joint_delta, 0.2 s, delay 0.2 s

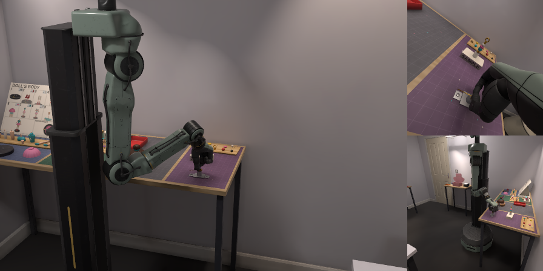R joints -37 -12 126 22 -85 -34, 317 293 835, 0 0 -100, 26 97 0, 0, tips 23 48 127, 25 63 130, 8 52 86, -13 48 76. Torso joints 648. Base. Camera 555 -1421 1637, -12 93 -35, 99 14 2

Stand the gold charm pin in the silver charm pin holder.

R510517516504466504507t500490502i499513500m500500503r500500503 B500500500
